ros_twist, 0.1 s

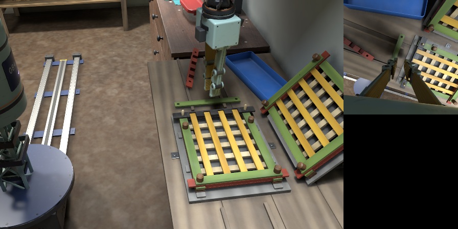R 809 -254 85, 0 0 -100, 23 -97 0, 27. Camera 563 -1142 706, 10 77 -63, 99 -13 -1

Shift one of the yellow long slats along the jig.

twist: {linear: {x: 0.017, y: -0.178, z: 0.006}, angular: {x: 0.01, y: -0.04, z: 1.22}}
gripper: {position: 0.027}
